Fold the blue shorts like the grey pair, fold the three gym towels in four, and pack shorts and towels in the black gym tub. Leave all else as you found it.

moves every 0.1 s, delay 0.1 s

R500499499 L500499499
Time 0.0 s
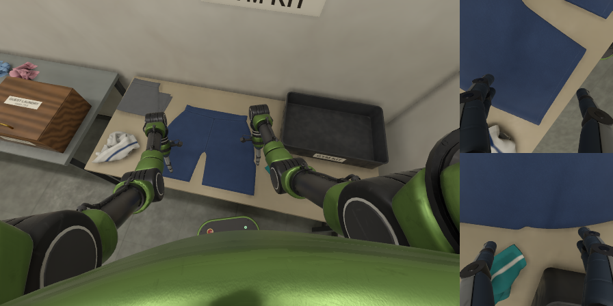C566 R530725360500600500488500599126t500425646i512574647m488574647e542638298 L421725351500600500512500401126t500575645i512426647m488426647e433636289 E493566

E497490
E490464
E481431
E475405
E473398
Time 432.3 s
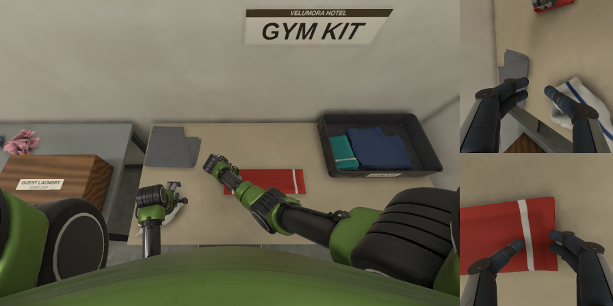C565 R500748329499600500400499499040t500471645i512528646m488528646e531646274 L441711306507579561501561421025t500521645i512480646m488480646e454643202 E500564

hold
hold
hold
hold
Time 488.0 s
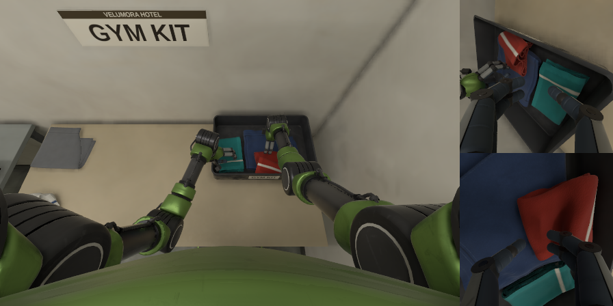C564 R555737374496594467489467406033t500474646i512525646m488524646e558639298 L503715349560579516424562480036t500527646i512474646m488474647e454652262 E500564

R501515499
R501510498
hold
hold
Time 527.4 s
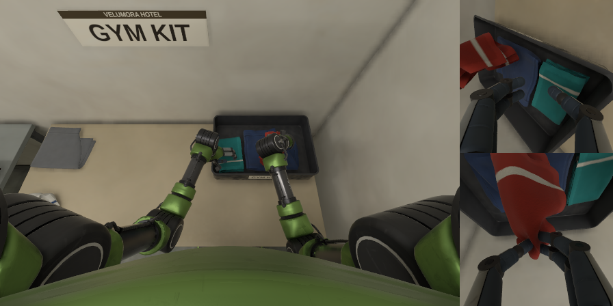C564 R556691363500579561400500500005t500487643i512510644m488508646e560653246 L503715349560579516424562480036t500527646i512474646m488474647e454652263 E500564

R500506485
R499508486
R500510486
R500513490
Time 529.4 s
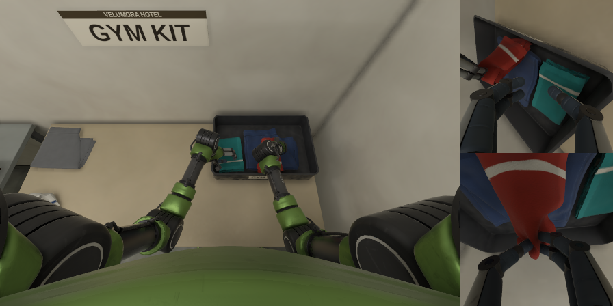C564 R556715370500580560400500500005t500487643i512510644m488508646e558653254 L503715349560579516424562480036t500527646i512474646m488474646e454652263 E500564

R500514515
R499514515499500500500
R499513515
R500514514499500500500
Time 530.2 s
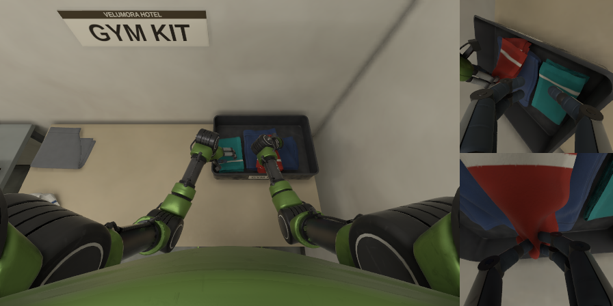C564 R556725381500581558400500500005t500487643i512510644m488508646e555651268 L503715349560579516424562480036t500527646i512474646m488474647e454652262 E500564

R500514514
R500514513499500500500
R500513511
R500511511499500500500
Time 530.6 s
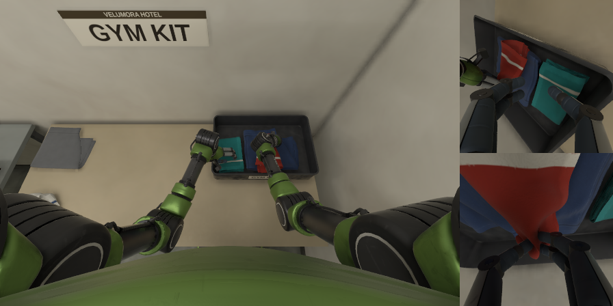C564 R556730386500582557400500500005t500487643i512510644m488508646e554649277 L503715349560579516424562480036t500527646i512474646m488474647e454652262 E500564

R500510509
R500509507499500500500
R500507505
R500505504499500500500
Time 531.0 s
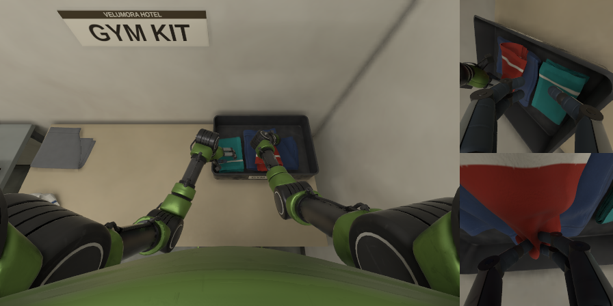C564 R556734389500583556400500500005t500487643i512510644m488508646e552646284 L503715349560579516424562480036t500527646i512474646m488474647e454652262 E500564

R500504503
hold
hold
hold
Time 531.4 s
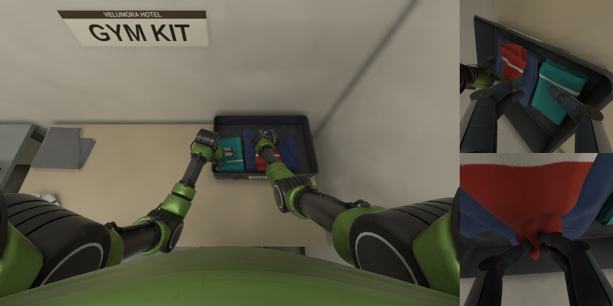C564 R556736391500584555400500500005t500487643i512510644m488508646e552644288 L503715349560579516424562480036t500527646i512474646m488474647e454652262 E500564

hold
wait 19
R500503500
R499506501499501500500
R499509503498501500500
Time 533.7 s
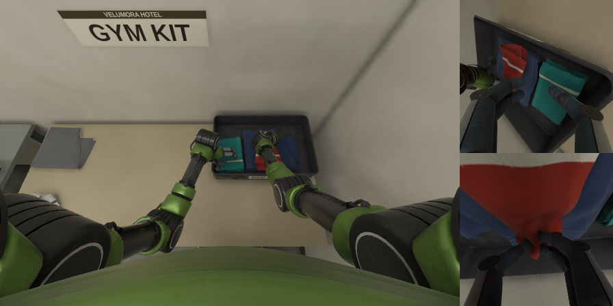C564 R556737391500584555400500500005t500487643i512510644m488508646e552644288 L503715349560579516424562480036t500527646i512474646m488474647e454652262 E500564

R499510504497500500500
R500511503
R500510501498500500500
hold
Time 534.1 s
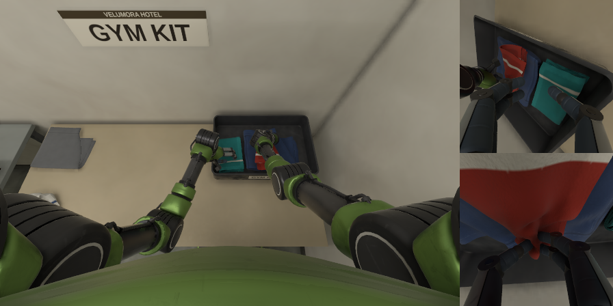C564 R556741392500585552400500500005t500487643i512510644m488508646e551640296 L503715349560579516424562480036t500527646i512474646m488474647e454652262 E500564

hold
hold
hold
R500499499
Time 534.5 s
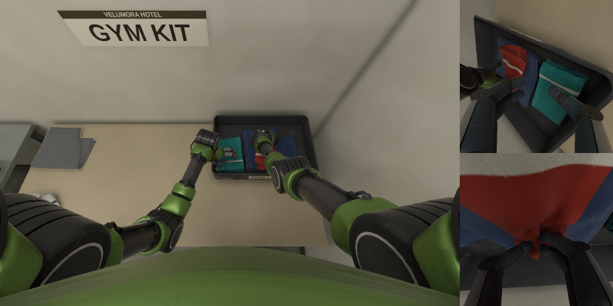C564 R556742393500586552400500501005t500487643i512510644m488508646e550637300 L503715349560579516424562480036t500527646i512474646m488474646e454652262 E500564

hold
hold
hold
hold
hold
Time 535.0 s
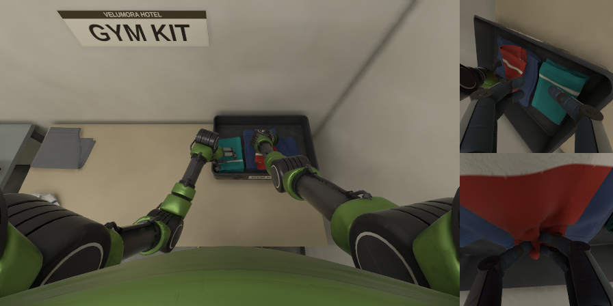C564 R556742393500586552400500501005t500487643i512510644m488508646e550637301 L503715349560579516424562480036t500527646i512474646m488474647e454652262 E500564

hold
Rt500515492i500491496m500487493
Rt500492501i500512502m500511500
Rt500474503i500528503m500530501
Rt500470503i500531502m500532500
Rt500471501i500529500m500525500
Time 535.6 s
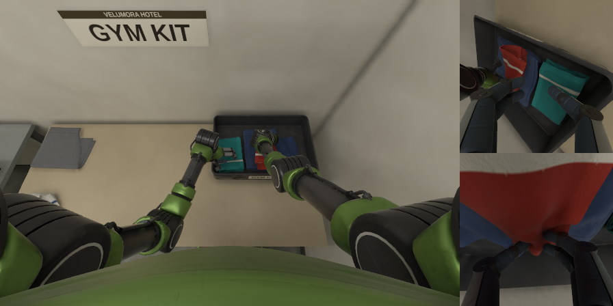C564 R556742393500586552400500501034t500473645i512525646m488524647e550637301 L503715349560579516424562480036t500527646i512474646m488474647e454652262 E500564

Rt500480499i500521498m500511499
Rt500493499i500515498
Rt500501500i500506500m500499500
Rt500516499i500488500m500490499
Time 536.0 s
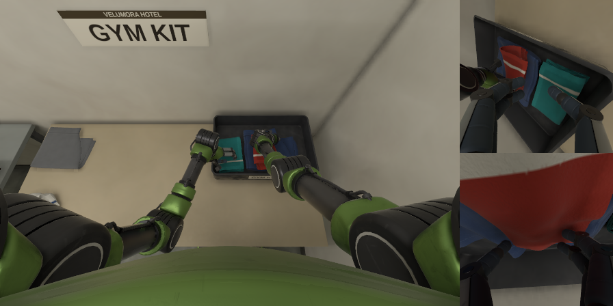C564 R556742393500586552400500501076t500451645i512548645m488541647e550637300 L503715349560579516424562480036t500527646i512474646m488474647e454652262 E500564

Rt500528496i500475499m500481497
Rt500535492i500467496m500474495
Ri500474496m500479495
Rt500512498i500484498m500486498
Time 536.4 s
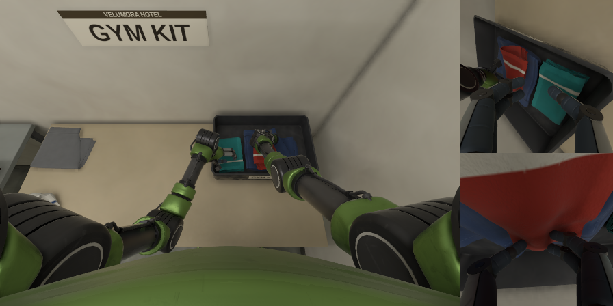C564 R556742393500586552400500501024t500482640i512524644m488520643e550637301 L503715349560579516424562480036t500527646i512474646m488474647e454652262 E500564

Rt500500502i500493500m500495501
Rt500495505i500498502m500500503
Rt500495504i500500502
Rm500502502
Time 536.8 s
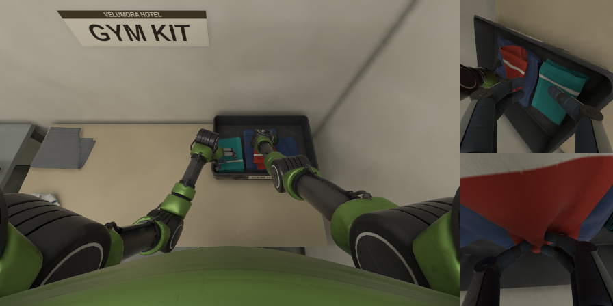C564 R556742393500586552400500501014t500484641i512517644m488514644e550637301 L503715349560579516424562480036t500527646i512474646m488474647e454652262 E500564

Rm500501501
Rt500499501
R501498498t500498501
Ri500500501m500501501
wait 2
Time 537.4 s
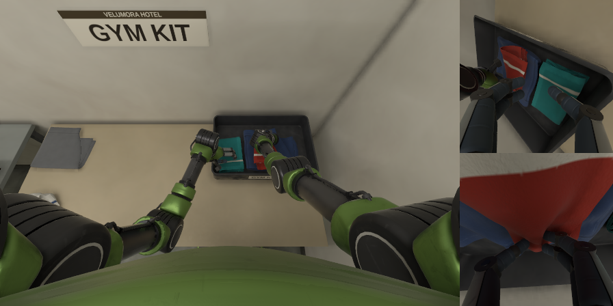C564 R556742393500586552400500501019t500480645i512518646m488516646e550637300 L503715349560579516424562480036t500527646i512474646m488474647e454652262 E500564

hold
R500499499
hold
hold
hold
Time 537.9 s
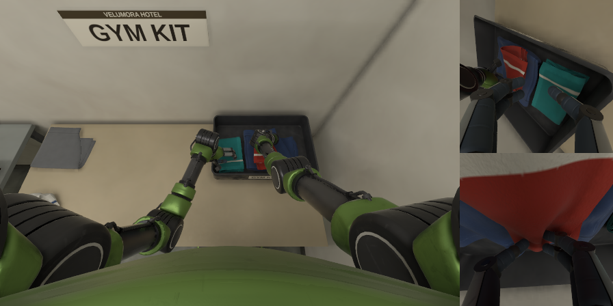C564 R556742393500586552400500501020t500480645i512518646m488516646e550637300 L503715349560579516424562480036t500527646i512474646m488474647e454652262 E500564

hold
R500497498
hold
R500496498
R500496498
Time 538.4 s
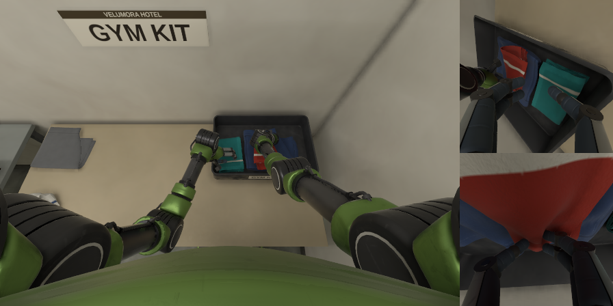C564 R556742392500586552400500501020t500480645i512518647m488516646e550638299 L503715349560579516424562480036t500527646i512474646m488474647e454652262 E500564

R500496498500499500500
R500496498
hold
hold
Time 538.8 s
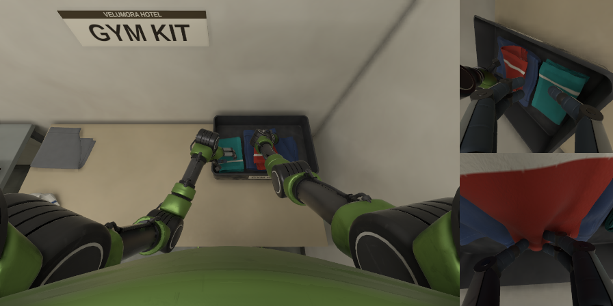C564 R556741392500586552400500500020t500480645i512518647m488516646e550639297 L503715349560579516424562480036t500527646i512474646m488474647e454652262 E500564

R500498499
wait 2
Rt500499501i500501500
Rt500492501i500508501m500508501
Rt500480501i500521501m500522501
Rt500473500i500528500m500530500
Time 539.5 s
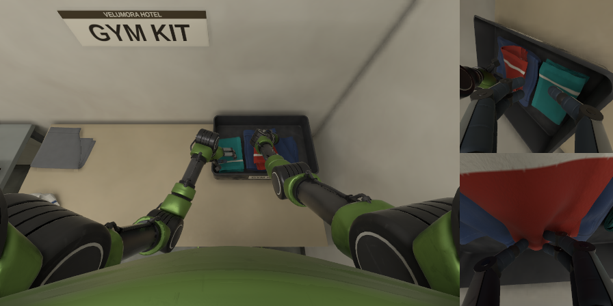C564 R556741392500586552400500500024t500478645i512520647m488518647e551639296 L503715349560579516424562480036t500527646i512474646m488474647e454652262 E500564

Rt500478499i500524499m500525499
Rt500487499
hold
Rm500503500
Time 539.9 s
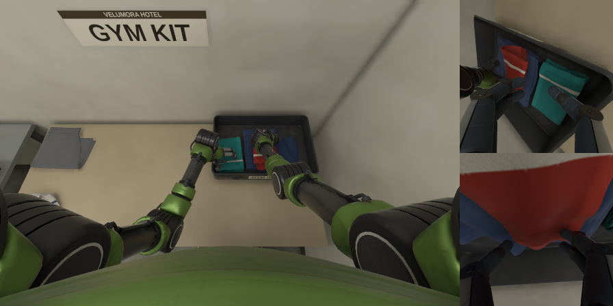C564 R556741392500586552400500500077t500452645i512546647m488546647e551640296 L503715349560579516424562480036t500527646i512474646m488474647e454652262 E500564

hold
hold
R500494498499500500500
R501489497498500500500
R502480494496501500500
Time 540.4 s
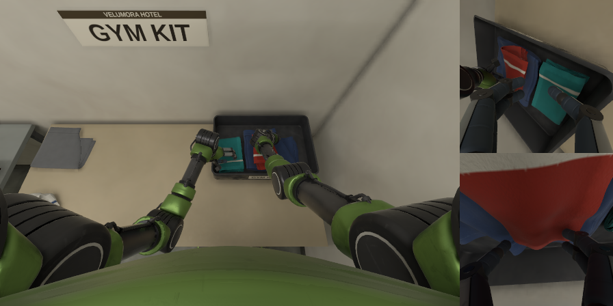C564 R556740392500586551400500500081t500450645i512549647m488549647e551640296 L503715349560579516424562480036t500527646i512474646m488474647e454652262 E500564

R504475492495501500500
R506471491493500500500
R508471491492500500500
R511472491490500500500
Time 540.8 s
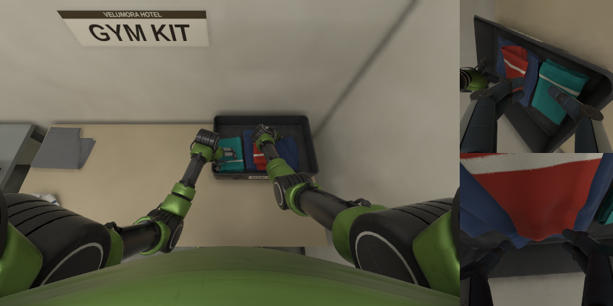C564 R557733390500589546400500500082t500450645i512549647m488549647e552644288 L503715349560579516424562480036t500527646i512474646m488474647e454652262 E500564

R513474490489500500500
R515474490489500501500
R518475489489500501500
R521476488490500500500
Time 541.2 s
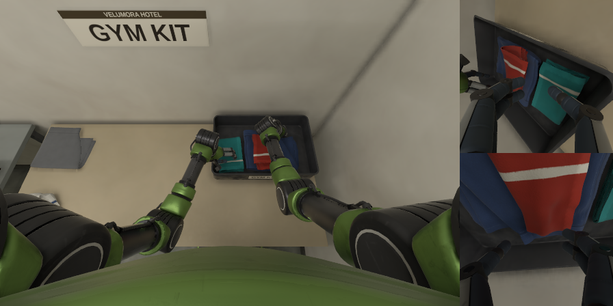C564 R561724387500594535400500500082t500450645i512549646m488549647e554645286 L503715349560579516424562480036t500527646i512474646m488474647e454652262 E500564

R522478488490500500500
R520483489491500500500
R516487492493500500500
hold
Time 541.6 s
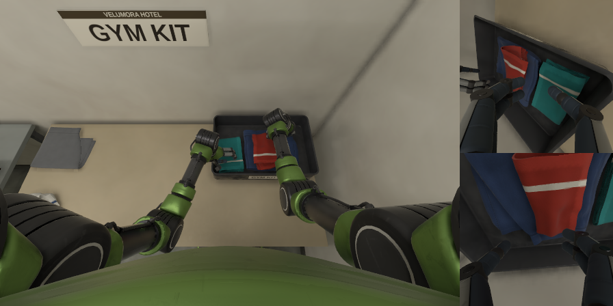C564 R568717383499597524400499500082t500450645i512549646m488549647e557646285 L503715349560579516424562480036t500527646i512474646m488474647e454652262 E500564

R504496498
hold
hold
hold
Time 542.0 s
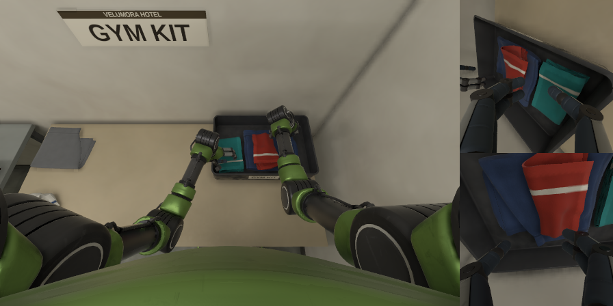C564 R571715382499598521400499500082t500450645i512549646m488549647e557646285 L503715349560579516424562480036t500527646i512474646m488474647e454652262 E500564

hold
hold
R499500499
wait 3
R499500498t500505500i500496500m500496500
R498501498499500500500t500513500i500488500m500488500
R496502496i500488500m500488500
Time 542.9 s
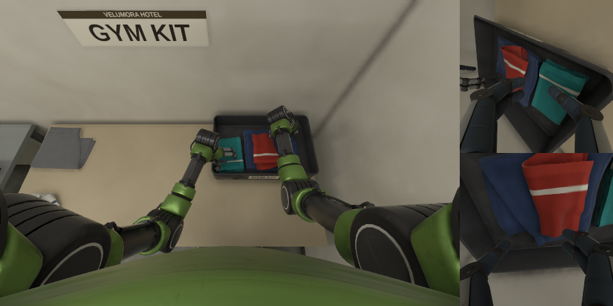C564 R571715382500598521400499500080t500451645i512548646m488548647e557646285 L503715349560579516424562480036t500527646i512474646m488474647e454652262 E500564

R494503496498500500500t500512500i500488500m500488500
R492504494498500500500t500512500i500488500m500488500
R490505493497500499500t500512500i500488500m500488500
R489506492497500499500t500512500i500488500m500488500
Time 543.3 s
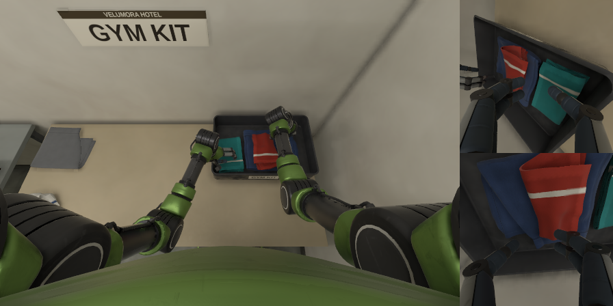C564 R569717381500598519400499500051t500466645i512534647m488534647e557645286 L503715349560579516424562480036t500527646i512474646m488474647e454652262 E500564

R488507491496500500500t500512500i500488500m500488500
R488507491496500500500t500511500i500488500m500488500
R487508490496500500500t500504499i500497499m500496499
R488508490496500500500t500514494i500489496m500488496
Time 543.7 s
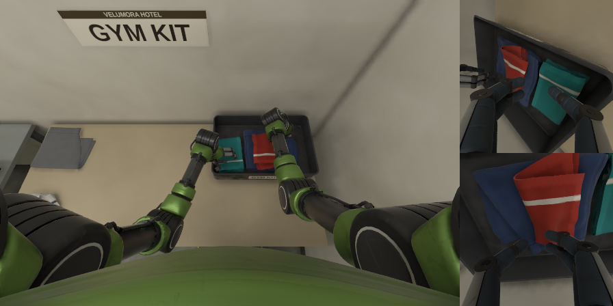C564 R565719378500599515400500500023t500480645i512520647m488520647e556645286 L503715349560579516424562480036t500527646i512474646m488474647e454652262 E500564

R488508490496500500500t500502499i500498499m500498499
R488508490496500500500t500512496i500490497m500490497
R488509490496500500500t500518491i500485494m500485494
R488509490496500500500t500497502i500502501m500501501
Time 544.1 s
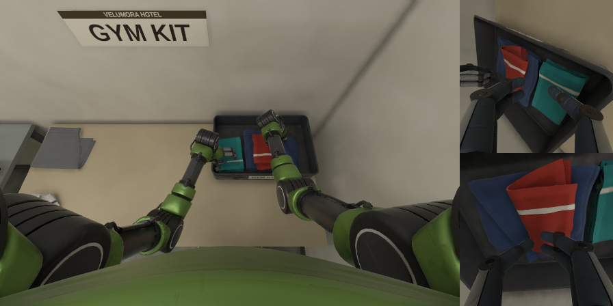C564 R561722375500600510400500500008t500488643i512513645m488513645e554645286 L503715349560579516424562480036t500527646i512474646m488474647e454652262 E500564

R488509490496500500500t500503500i500496500m500496500
R488509490496500500500t500487506i500508504m500509504
R488509490496500500500i500505503
R489509490496500500500
